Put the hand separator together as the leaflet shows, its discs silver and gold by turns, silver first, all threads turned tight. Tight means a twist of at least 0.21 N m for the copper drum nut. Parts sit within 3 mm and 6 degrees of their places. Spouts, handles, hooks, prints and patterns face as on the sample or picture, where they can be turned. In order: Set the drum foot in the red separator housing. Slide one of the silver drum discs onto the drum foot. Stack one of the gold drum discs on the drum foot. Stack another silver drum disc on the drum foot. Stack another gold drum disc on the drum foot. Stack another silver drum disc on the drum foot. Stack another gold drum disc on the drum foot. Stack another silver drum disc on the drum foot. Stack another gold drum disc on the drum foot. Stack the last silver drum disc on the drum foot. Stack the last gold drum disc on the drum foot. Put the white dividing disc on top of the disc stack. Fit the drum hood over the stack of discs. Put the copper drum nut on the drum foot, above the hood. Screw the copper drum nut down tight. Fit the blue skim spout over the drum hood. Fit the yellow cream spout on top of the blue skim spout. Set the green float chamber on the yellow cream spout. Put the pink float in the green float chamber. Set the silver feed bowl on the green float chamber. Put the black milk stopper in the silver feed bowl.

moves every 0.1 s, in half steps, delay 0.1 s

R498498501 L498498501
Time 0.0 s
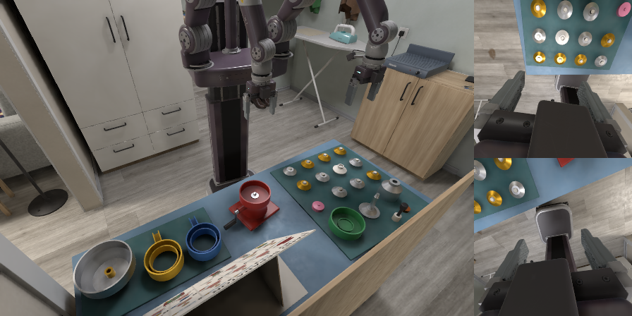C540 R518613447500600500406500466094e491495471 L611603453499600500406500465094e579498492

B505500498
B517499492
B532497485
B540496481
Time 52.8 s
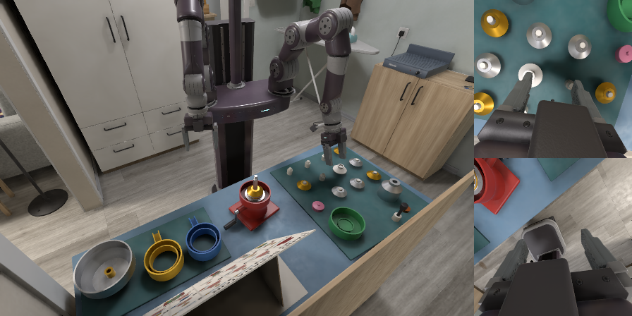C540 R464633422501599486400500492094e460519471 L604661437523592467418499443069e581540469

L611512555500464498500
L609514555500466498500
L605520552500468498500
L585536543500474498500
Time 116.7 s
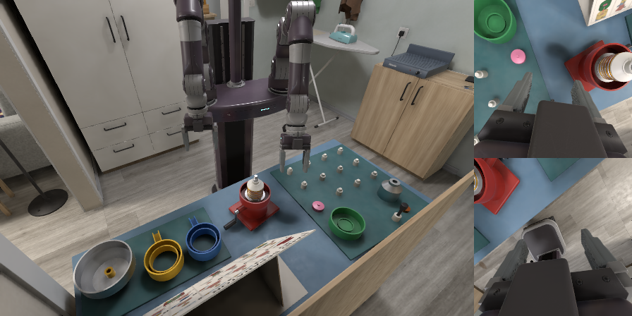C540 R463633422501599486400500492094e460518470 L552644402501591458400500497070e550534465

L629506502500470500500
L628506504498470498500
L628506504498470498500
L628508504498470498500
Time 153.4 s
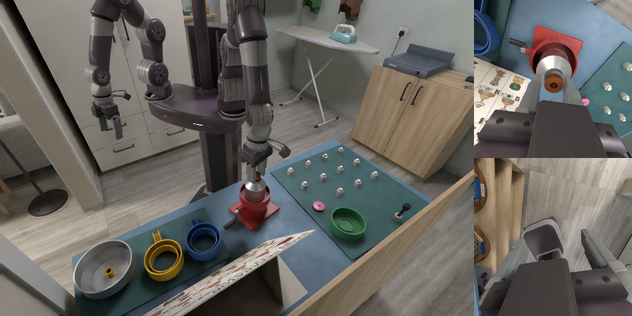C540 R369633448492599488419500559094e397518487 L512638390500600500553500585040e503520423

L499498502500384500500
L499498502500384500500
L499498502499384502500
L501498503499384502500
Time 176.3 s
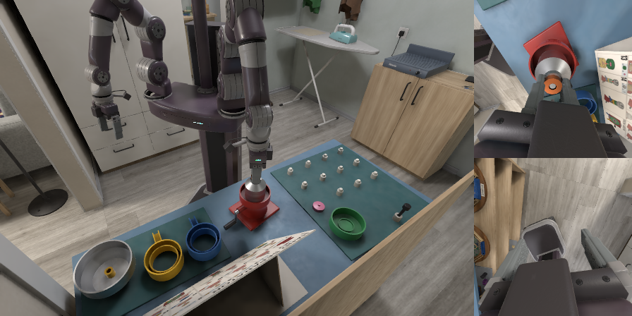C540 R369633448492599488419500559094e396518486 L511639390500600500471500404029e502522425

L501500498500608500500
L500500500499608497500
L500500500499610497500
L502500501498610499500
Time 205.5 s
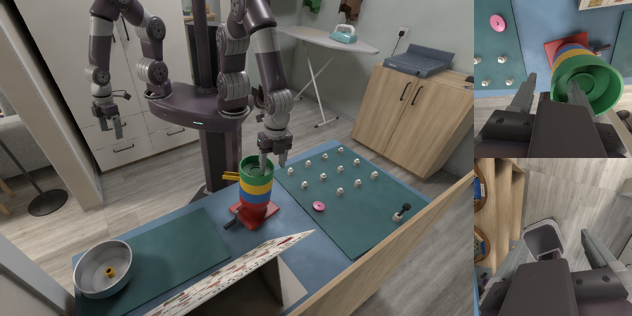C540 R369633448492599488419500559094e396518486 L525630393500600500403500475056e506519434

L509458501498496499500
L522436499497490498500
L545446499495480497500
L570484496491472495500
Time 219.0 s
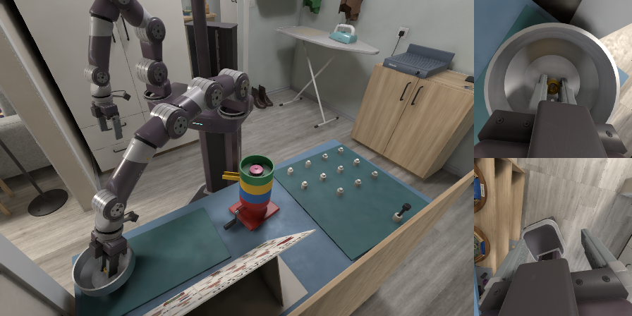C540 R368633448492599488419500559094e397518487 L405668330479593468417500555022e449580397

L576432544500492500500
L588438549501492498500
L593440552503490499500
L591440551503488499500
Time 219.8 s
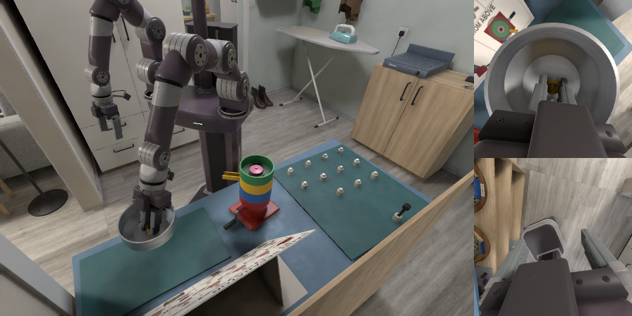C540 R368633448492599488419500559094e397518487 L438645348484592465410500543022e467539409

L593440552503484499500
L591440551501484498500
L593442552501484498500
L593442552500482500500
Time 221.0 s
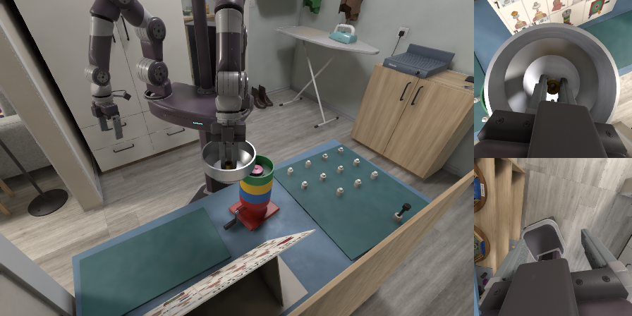C540 R369633448492599488419500559094e397518487 L495616380501593462400499497022e493512451

L594508553501464498500
L577512542501470498500
L552510529501480498500
L530506516501488498500
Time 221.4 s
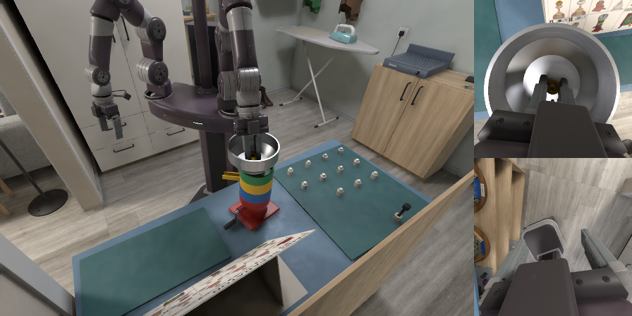C540 R369633448492599488419500559094e397518487 L511618389509593463403500476022e495512455

hold
hold
hold
hold
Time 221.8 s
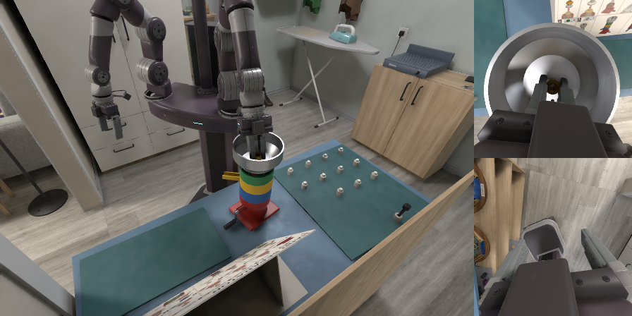C540 R369633448492599488419500559094e397518487 L512618389510593464403500474022e495512455

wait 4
L497506501
L497514501
L498518499
L500516500
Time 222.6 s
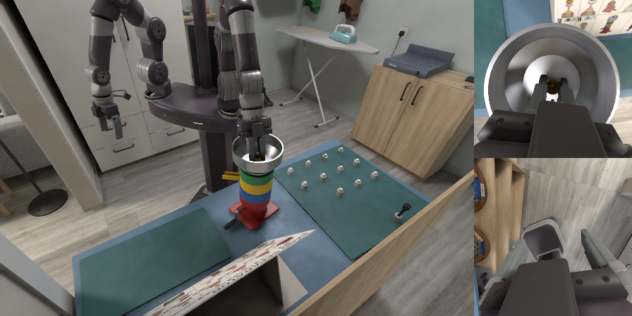C540 R369633448492599488419500559094e397518487 L512621389510593464403500474022e495513452

hold
L499500502
hold
hold
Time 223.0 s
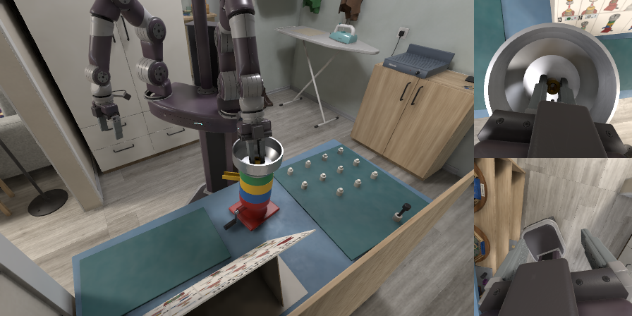C540 R369633448492599488419500559094e397518487 L512622389510593464403500474022e496513451

L499498502500500500518
hold
hold
hold
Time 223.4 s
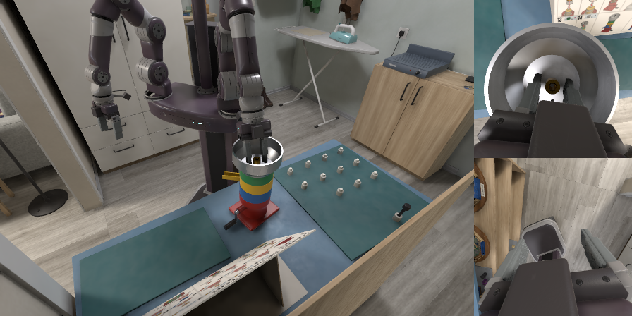C540 R369633448492599488419500559094e397518487 L512622389510593464403500474040e496513451

L502498501
L502486501
L502470501
L507442500500498500500
L519422500500492500500
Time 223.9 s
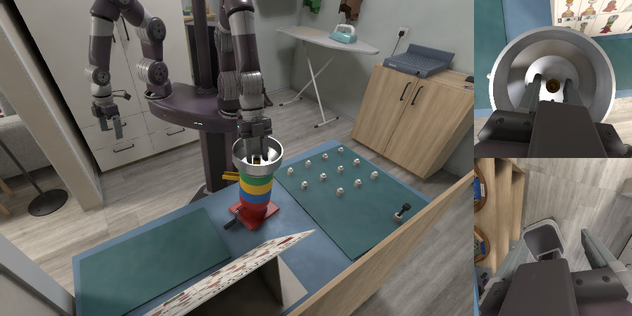C540 R369633448492599488419500559094e397518487 L512616389510593464403500474040e495512456

L544414496498484499500
L570424493498476499500
L595454490498470499500
L612488489498468499500
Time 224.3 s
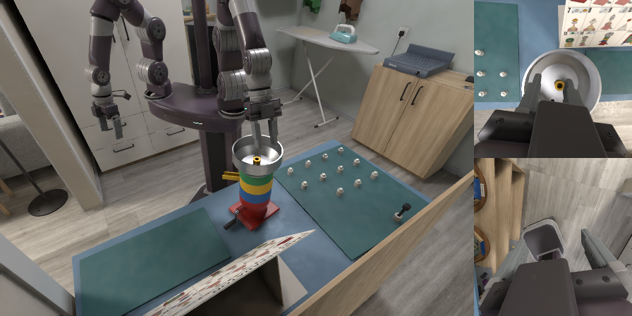C540 R369633448492599488419500559094e397518487 L522602388514592464407500462040e493510461

L617520489497468498500
L615536488498470496500
L614542490498472496500
L613542491496474495500
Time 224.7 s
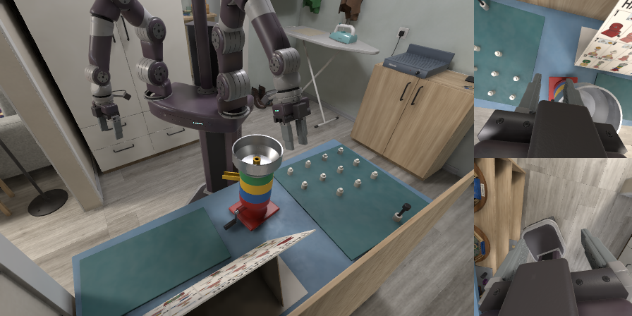C540 R369633448492599488419500559094e397518487 L548607385523592467419499442040e503512449

L610544492496476495500
L610546492498478496500
L611546490499480495500
L611546490497480493500
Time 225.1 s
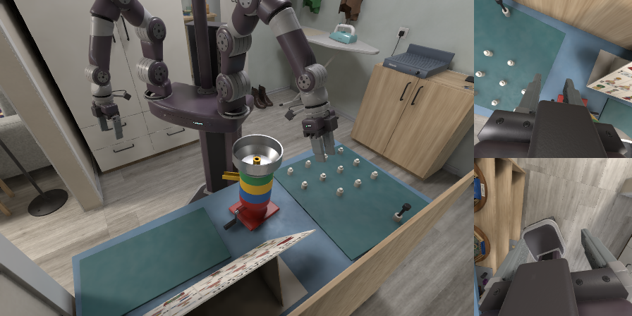C540 R369633448492599488419500559094e397518487 L571617383529591469428499430040e517519438

L608544491496482495500
L607544493496484495500
L607544493498486496500
L608544491499486495500
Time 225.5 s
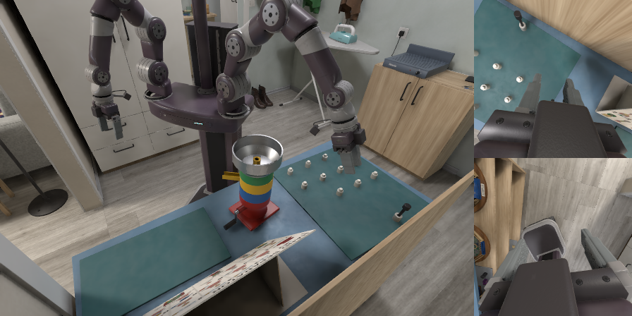C540 R369633448492599488419500559094e397518487 L590625381534590471436499423040e532529430

L608544491499488495500
L608544491496488495500
L608542491496488495500
L607544493497490493500
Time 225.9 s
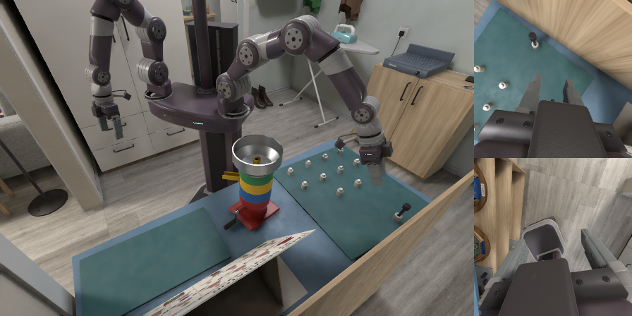C540 R369633448492599488419500559094e397518487 L612634378538589473443499418040e546544426

L607544493499490495500
L604546491499492495500
L590552491496492495500
L567560494496494495500
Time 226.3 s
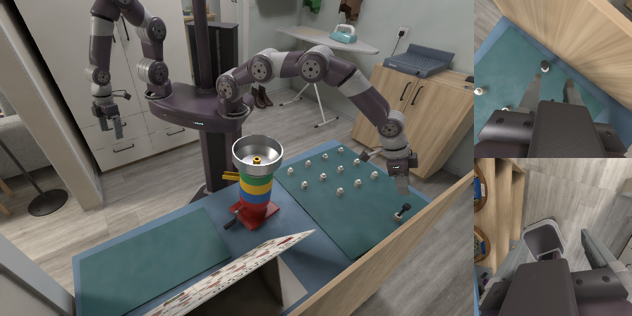C540 R369633448492599488419500559094e397518487 L636645376541588475448500415040e558565423

L539552498
L516538500
L503518502
hold
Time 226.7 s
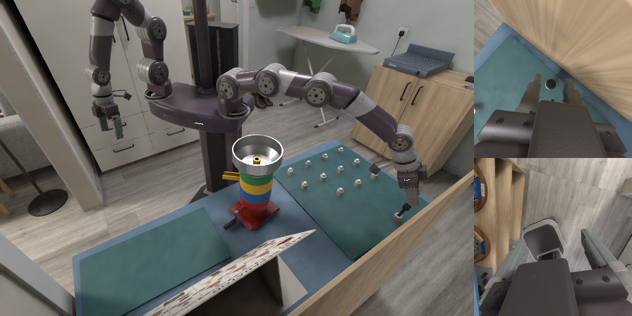C540 R369633448492599488419500559094e396518487 L641653375543587475449500414040e561577422

hold
hold
hold
L497498501
L496498500
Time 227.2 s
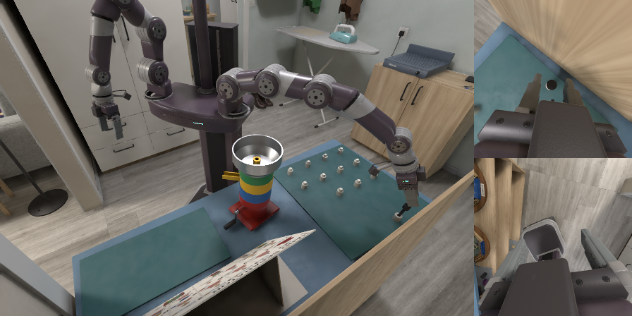C540 R369633448491599488419500559094e397518487 L641654375543587474449500414040e561577422

hold
hold
hold
L499508502
L499518502
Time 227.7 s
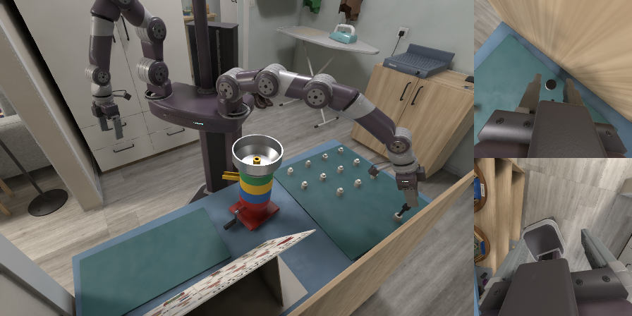C540 R369633448492599488419500559094e397518487 L641654375543587474449500414040e561578422

L497536501
L497546501
L497542501
L499526502
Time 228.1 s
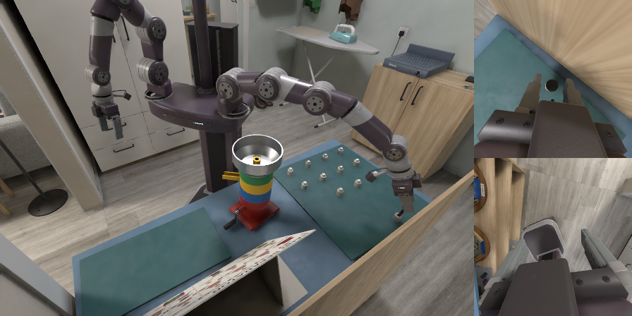C540 R369633448492599488419500559094e397518487 L641663375543587475449500414040e561585422

L497512501
hold
hold
hold
L499496502500500500479
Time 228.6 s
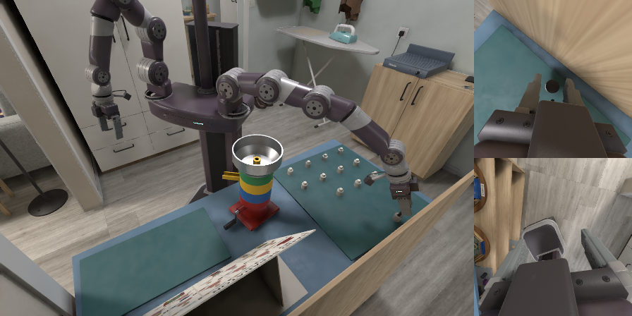C540 R369633448492599488419500559094e397518487 L641665375543587474449500414040e561586422

hold
hold
hold
L496498502
L493498503
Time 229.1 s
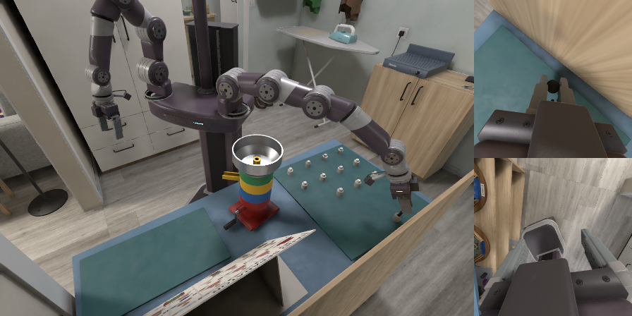C540 R369633448491599488419500559094e397518487 L641665375543587474449500414021e561586422

L490498505
L487498506
hold
hold
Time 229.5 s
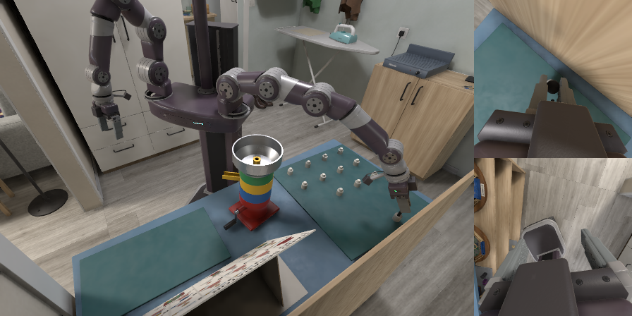C540 R369633448491599488419500559094e397518487 L639665376543586474449500414021e561583422

hold
L497496501500500500490
L496496502500500500490
L497496501500500500490
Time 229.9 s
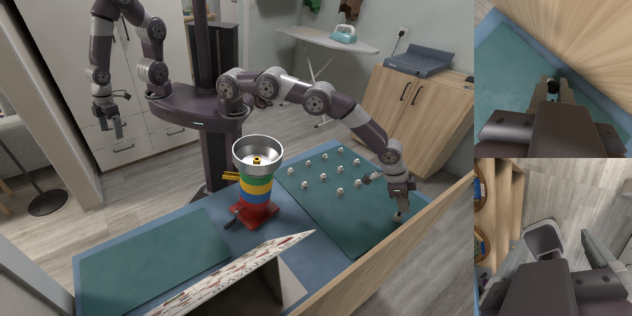C540 R369633448491599488419500559094e397518487 L639665376543586474449500414020e561583422

hold
L499490502
L499478502
L493456503
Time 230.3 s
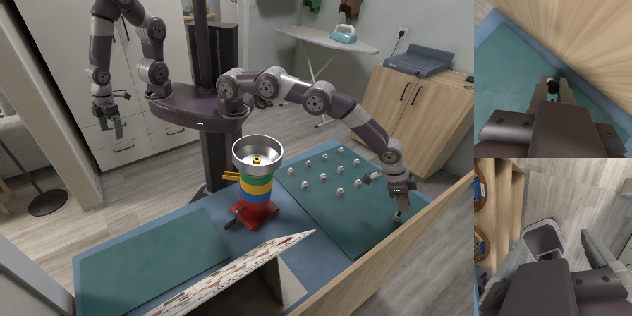C540 R369633448491599488419500559094e397518487 L639663376543587475449500414020e561581422

L486430503
L465416504500502500500
L435418507502506501500
L412426510502508501500
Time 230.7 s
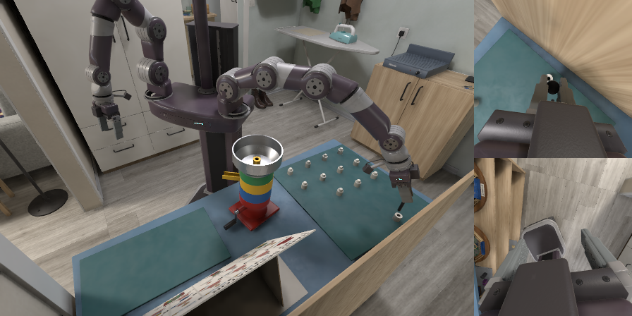C540 R369633448491599488419500559094e397518487 L630646377543586473447500415020e556563423

L404430512502508501500
L402434511501508503500
L402434511501508503500
L402434511501510503500
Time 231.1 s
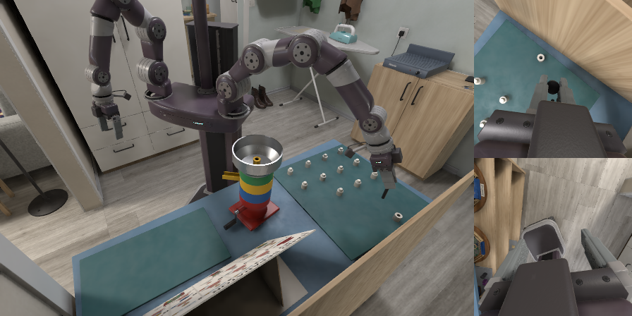C540 R369633448491599488419500559094e397518487 L613634379542586471443500418020e544542427

L402432511502512501500
L402434511502512501500
L402434511502512501500
L402434511501512503500
